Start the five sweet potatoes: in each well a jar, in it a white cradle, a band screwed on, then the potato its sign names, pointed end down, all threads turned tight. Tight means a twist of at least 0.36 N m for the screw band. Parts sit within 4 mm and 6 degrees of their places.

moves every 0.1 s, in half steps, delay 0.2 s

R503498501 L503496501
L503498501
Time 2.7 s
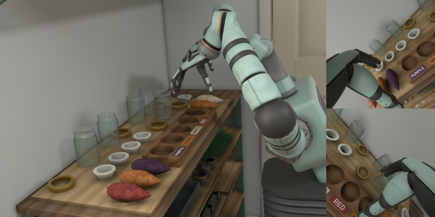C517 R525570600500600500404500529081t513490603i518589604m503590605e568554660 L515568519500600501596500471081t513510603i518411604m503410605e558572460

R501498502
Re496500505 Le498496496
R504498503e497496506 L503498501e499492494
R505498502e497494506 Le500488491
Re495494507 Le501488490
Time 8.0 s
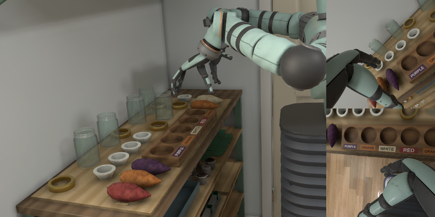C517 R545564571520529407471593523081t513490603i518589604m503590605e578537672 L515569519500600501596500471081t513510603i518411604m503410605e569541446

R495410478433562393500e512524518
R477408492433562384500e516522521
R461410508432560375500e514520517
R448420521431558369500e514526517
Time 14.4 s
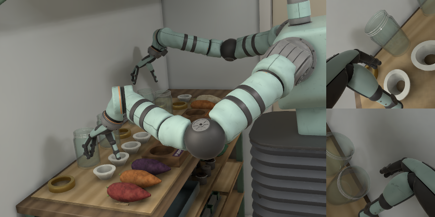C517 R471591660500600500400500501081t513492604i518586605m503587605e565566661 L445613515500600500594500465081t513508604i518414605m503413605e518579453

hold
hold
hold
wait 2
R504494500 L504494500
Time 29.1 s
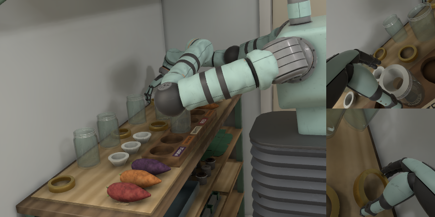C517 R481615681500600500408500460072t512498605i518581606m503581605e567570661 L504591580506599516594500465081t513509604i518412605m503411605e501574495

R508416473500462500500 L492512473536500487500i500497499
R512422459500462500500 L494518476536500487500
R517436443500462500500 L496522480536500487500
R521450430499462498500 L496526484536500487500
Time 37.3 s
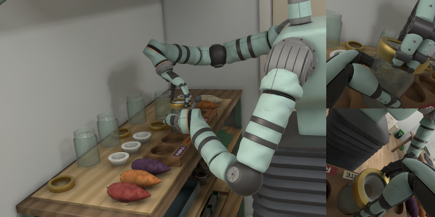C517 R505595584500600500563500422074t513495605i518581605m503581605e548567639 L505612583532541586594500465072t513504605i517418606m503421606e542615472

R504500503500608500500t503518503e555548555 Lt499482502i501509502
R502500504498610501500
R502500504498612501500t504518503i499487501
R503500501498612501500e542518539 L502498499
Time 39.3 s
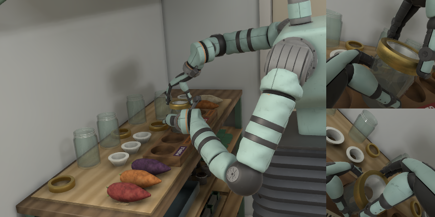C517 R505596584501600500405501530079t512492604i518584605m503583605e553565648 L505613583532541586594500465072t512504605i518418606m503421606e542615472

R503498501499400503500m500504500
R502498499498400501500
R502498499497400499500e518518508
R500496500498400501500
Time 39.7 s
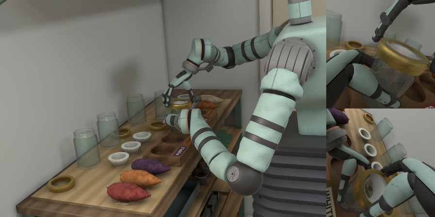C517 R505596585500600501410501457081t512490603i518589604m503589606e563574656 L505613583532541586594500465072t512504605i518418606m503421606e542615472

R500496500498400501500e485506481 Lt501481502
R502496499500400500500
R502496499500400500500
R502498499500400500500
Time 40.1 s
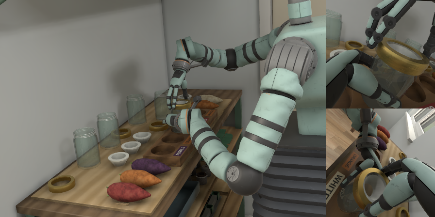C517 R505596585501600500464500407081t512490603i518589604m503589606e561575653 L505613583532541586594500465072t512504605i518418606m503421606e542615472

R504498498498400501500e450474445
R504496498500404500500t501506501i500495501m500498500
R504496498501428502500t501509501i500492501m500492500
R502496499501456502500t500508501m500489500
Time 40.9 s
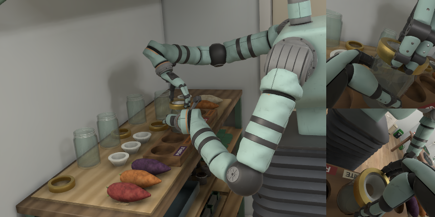C517 R505596584500600499563499423074t514497604i518584605m503583605e548566639 L505613583532541586594500465072t513504605i518418606m503421606e542615472

R504498500500506500500t500523500i500483501m500492500
R504498500500542500500t501531499i499478501m500490500
R503498501502580499500t502532498i499477501m500490500
R504498503500596500500t503533498m500489500e545542550
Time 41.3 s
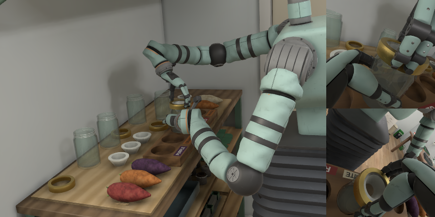C517 R505596584500600500559500419071t512498605i518582605m503582605e550568641 L505613583532541586594500465072t513504605i518418606m503421606e542615472

R504498503501598502500
R503498501500598500500t504533497
R502498499498598501500e541516537
R502498499498598501500
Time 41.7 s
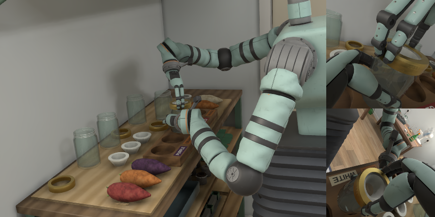C517 R505596585500600501491501400071t512499605i518582605m503581605e560574652 L505613583532541585594500465072t512504605i518418606m503421606e542615472

R502498499500598500500e517498518
R502498499500598500500
R501498497500598500500
R501498497500598500500e471478479
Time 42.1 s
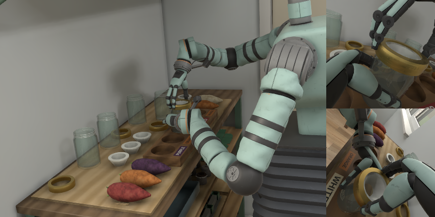C517 R505596585500600500426500433070t513499604i518582605m503581606e564573657 L505613583532541586594500465072t512504605i518418606m503421606e542615472

R501498497502598499500
R500498500502600499500
R500498500503596501500
R500498500503580501500
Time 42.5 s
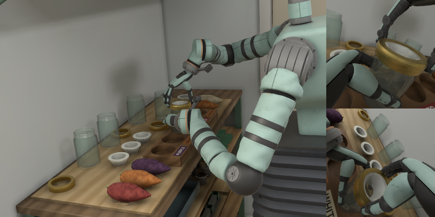C517 R505596584501600499400501501070t512499604i518582605m503581606e556566651 L505613583532541586594500465072t513504605i518418606m503421606e542615472

R500498500503562501500t508534498i498478500
R499496503504536498500t513534498
Rt516534498
Lt503481502i498509501m501506499
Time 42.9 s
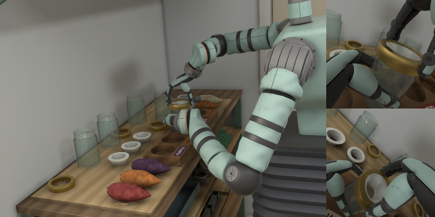C517 R505596584499600499414499551070t505498604i520581606m504582606e548555644 L504612583533541585593500464071t511504605i518418607m503422606e541614472

Rt517535498i496479500
Rt512526501i497484501m499492500 Lt502486502i499506501m500505500
R500496500500492500500t504509501i499495501m500497500 L503498501t501496501i500501500m500502500
R500496500500480500500t498500500i501500500m500501500e513536511 L502498499t500501500i501498500m499500500
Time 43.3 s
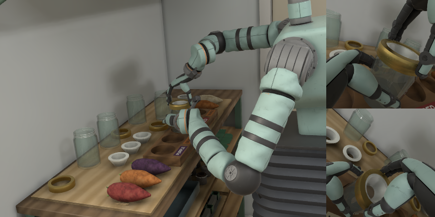C517 R505596584500600500415500552071t508498604i519581605m504582606e548554644 L505612583533541585593500463070t511503605i517420607m504421606e540614471

R501496502502480499500t498499500i501501500m500502500 Lt500502500i501498500m499499500
R502492504502484499500t498499500i500501500m500502500 L504496498t500502499m500499500
R503480501t499499500i500502500m500503500 L499490485t500503499m500498500
R501466502t499499500i500502500 L491484471m500497500
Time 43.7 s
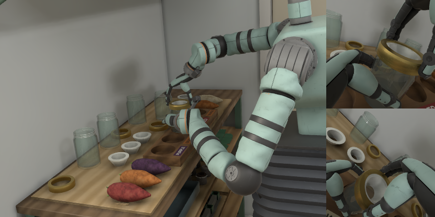C517 R505596585500600500409500541075t507495604i520582605m504583606e550560646 L504612583532541585593500465074t512505605i518416606m503420606e542614471

R489462513500498500500t499498500i500503500 L486478457t500503499i500499500m500495500
R473464530499494498500t503498500i499502500m500501500 L483470452t501503499i500497499m500492500
R453474552500492500500t505499501 L485456463495498503500i500496499
R438482570500492500500t506499501i498500500e521532523 L486442474487496505500t501502500i500495499
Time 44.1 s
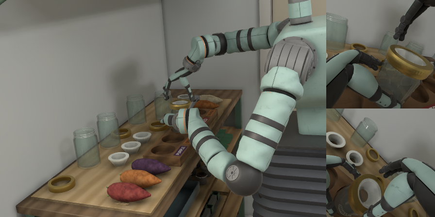C517 R503590587500600500407500537081t506493603i520586605m504586606e551556648 L502609575532541586594500465079t511508604i518416606m503416606e539610463

R433490577500492500500 L475432470481494506500
R431496578501492502500 L460430460479494507500
R431496578501490502500t501500500 L445442448477494508500
R430496577501490502500 L432460441477492508500e458430468
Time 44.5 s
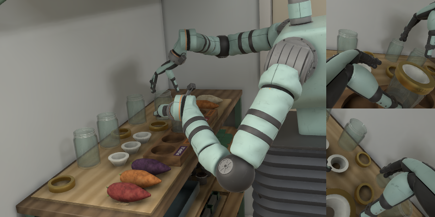C517 R489587602501600500405501531081t512492604i518586605m504586606e555562652 L496597568527551582595500468081t512510603i518413605m503410606e529600458

R430498577499492503500 L426478438477492508500e471440472
R433500577499492503500 L424490439474492507500t500501500e476446477
R436504575501490502500 L420496441474492507500
R440510569501492502500 L420498441474492507500
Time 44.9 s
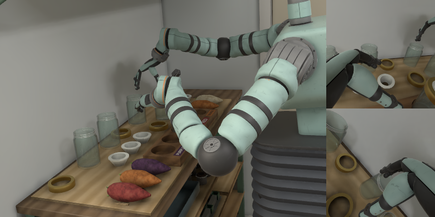C517 R473587618501600499403501525081t512492604i518586605m504586606e556563653 L481591555520566572596500474081t513510603i518413605m503410606e522586452

R457518546501494502500 L420500441474492507500
R478520526502496504500 L422500440474492507500
R492512511 L423498442475492504500
L423498442475492504500
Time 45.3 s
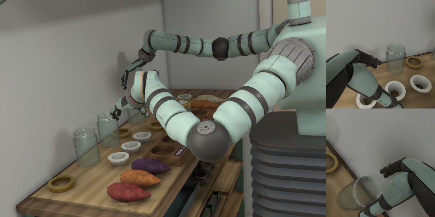C517 R462590631501600500402501519081t512492604i518586605m504586606e553563650 L462591541513580559598500479081t512511603i518413605m503410606e518576450

L423500442473490505500
L421500443473490505500
L421500443473492505500
L421502443473492505500
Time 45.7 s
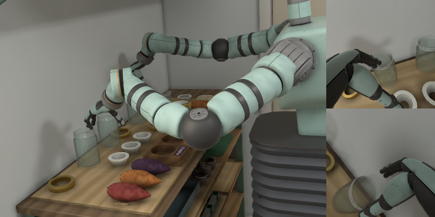C517 R461591632500600500402500519081t512492604i518586605m504586606e554563650 L444592527507590543599499485081t512511603i518413605m503410606e514570452

L422508444473492505500
L427518449475492504500
L437536455475492504500
L448554462474492503500
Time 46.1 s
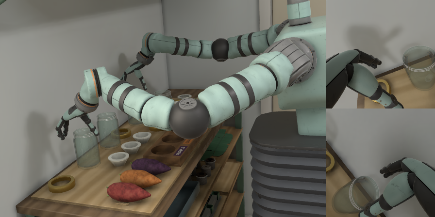C517 R461591632500600500402500519081t512492604i518586605m504586606e554563650 L426594514503597526600499491081t512511603i518413605m503410606e508567460

L462570475474492503500
L477576487477492503500
L490564494481494503500
L498544501486496503500
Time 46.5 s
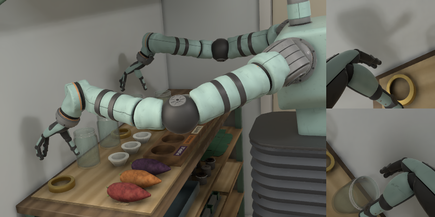C517 R461591632500600500402500519081t512492604i518586605m504586606e554563650 L415608506501600508600499496081t512511603i518413605m503410606e505569469

L504520503
L505504502
hold
hold
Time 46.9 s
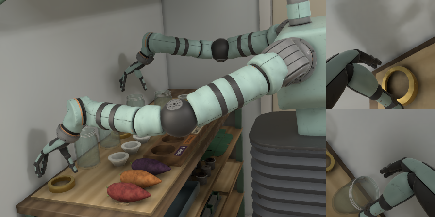C517 R461591632500600500402500519081t512492604i518586605m504586606e554563650 L414616505500600500600500499081t512511603i518413605m503410606e504572471

hold
L504496503
L505496504
L505496504
hold
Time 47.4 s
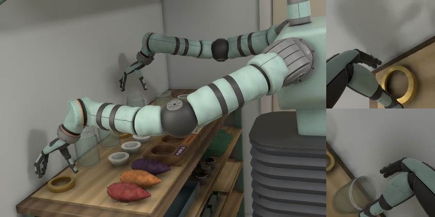C517 R461591632500600500402500519081t512492604i518586605m504586606e554563650 L414616505500600500600500499081t512511603i518413605m503410606e504572472

hold
R503510501
R502522499
R502530499
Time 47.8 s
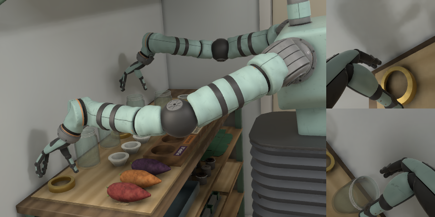C517 R461592632500600500402500519081t512492604i518586605m504586606e554564650 L414616505500600500600500499081t512511603i518413605m503410606e504572472

R503534501t501505500i500498500m500498499
R503526501t501510500i500493500m500493499
R503514501t500513501i500489500m500489500
R504504500t500506500i500490500m500489500
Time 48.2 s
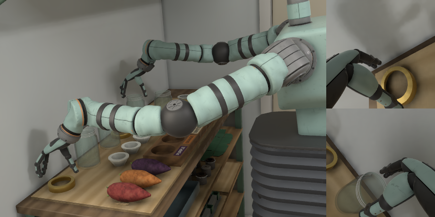C517 R460599632500600500402500519074t513497604i518583606m504583605e554567649 L414616505500600500600500499081t512511603i518413605m503410606e504572472

Rt499500500i500496500m500495500
Rt500504500i500499500m499500500
R503498501t501514500i500494500m500498500
Rt501522500i500489501m500495500
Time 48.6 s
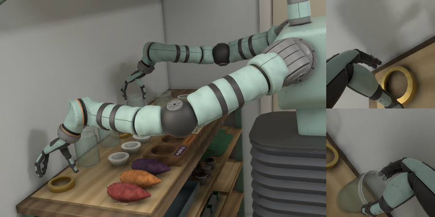C517 R461600632500600500402500519064t512500604i518577605m504576605e554568649 L414616505500600500600500499081t512511603i518413605m503410606e504572472

R503494501t501523499i500487500m500493499
R503480501t501523499i499485500m500492500
R503462501t501522498m500491499
R504436500500498500500
R504412500500496500500
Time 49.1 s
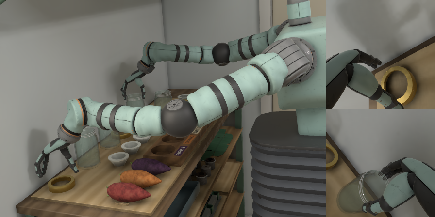C517 R460598632500600500402500519061t512503605i518577605m503576605e554566649 L414616505500600500600500499081t512511603i518413605m503410606e504572472

R504398500500496500500
R508396498500494500500
R517402493
R527416490500496500500
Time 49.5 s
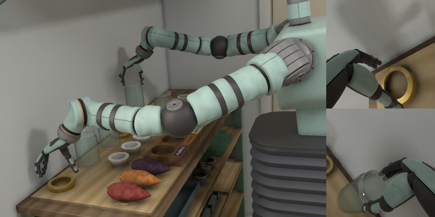C517 R461580631500600500401500516061t513503604i517577605m503576605e552556649 L414616505500600500600500499081t512511603i518413605m503410606e504572472

R540436485500496500500
R554458478498496501500
R569480472500496500500
R582498467499494498500
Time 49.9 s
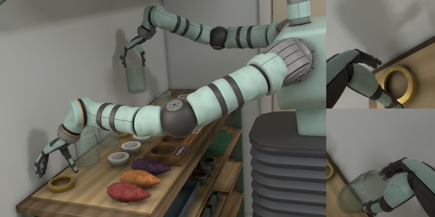C517 R467564628500600500401500513061t513503604i517577605m503576605e554550653 L414616505500600500600500499081t512511603i518413605m503410606e504572472

R589514463499494498500
R592526459499494498500
R592534459499494498500
R589538459499496498500
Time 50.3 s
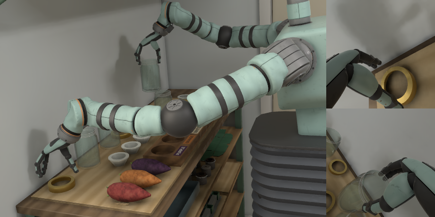C517 R484565621499600500400499509061t513503604i517577605m503576605e563553662 L414616505500600500600500499081t512511603i518413605m503410606e504572472

R585544459499496498500
R578552460498494496500
R566560462498494496500
R554564469499494498500
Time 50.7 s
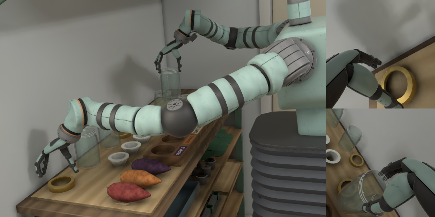C517 R503575612499600501400499505061t513503604i517577605m503576605e570556667 L414616505500600500600500499081t512511603i518413605m503410606e504572472

R534554479
R518538490499498498500
R510520497
hold
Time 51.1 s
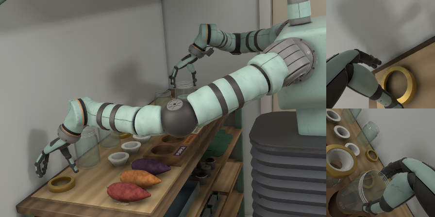C517 R512587606500600500400500502061t513503604i517577605m503576605e573563668 L414616505500600500600500499081t512511603i518413605m503410606e504572472

hold
hold
R502496499
hold
R502500499
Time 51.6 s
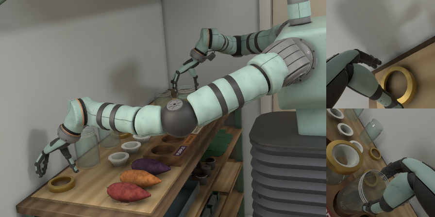C517 R513589606500600500400500501061t513503604i517577605m503576605e573564668 L414616505500600500600500499081t512511603i518413605m503410606e504572472

R502504499498500501500
R503508501
R503512501
R504514498e504524495
R504516498t500522498m501492499
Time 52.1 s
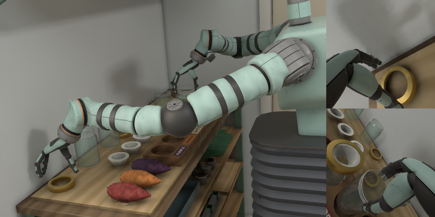C517 R512591606500600499400500501061t513503604i517577605m503576605e574566668 L414616505500600500600500499081t512511603i518413605m503410606e504572472

R503520501
R503526501499500498500
R502528499
R499528498
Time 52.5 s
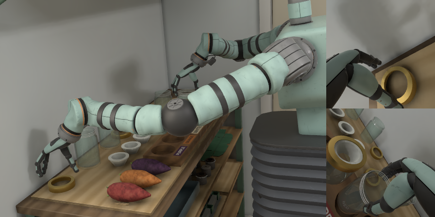C517 R513594606499600499400499502061t510502604i517575605m503575604e575569667 L414616505500600500600500499081t512511603i518413605m503410606e504572472

hold
Rt504523499i500488500m500493500
hold
hold
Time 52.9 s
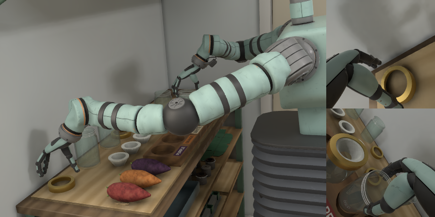C517 R513595606498600499400498502062t509502604i517575605m503576604e576570667 L414616505500600500600500499081t512511603i518413605m503410606e504572473

hold
hold
hold
R499514498
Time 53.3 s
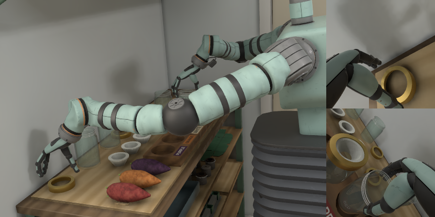C517 R513595606498600499400498501062t509501604i517575605m503576604e576570667 L414616505500600500600500499081t512511603i518413605m503410606e504572473

R499506498
R502496499
R502488499
R504482498
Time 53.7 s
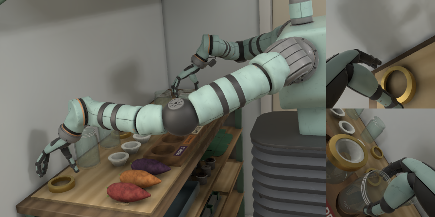C517 R512595606499600499400499501062t510501604i517575605m503576604e575569667 L414616505500600500600500499081t512511603i518413605m503410606e504572472

R504476500i500486500m501492500
hold
R504492500
hold
